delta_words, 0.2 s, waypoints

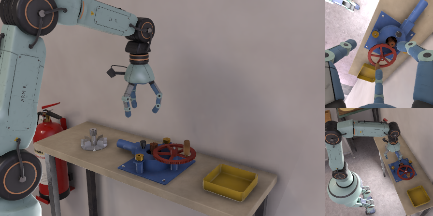R -72 377 1099, 0 100 0, 58 0 82, 85, tips 0 -56 146, 41 24 147, -41 24 147. Base. Camera 606, 0 32 95, 100 0 0

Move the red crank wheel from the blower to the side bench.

R right 27 down 12 away 3 cw 27 tipright 1 close 20t500509500i490494500m510494500 B500500500
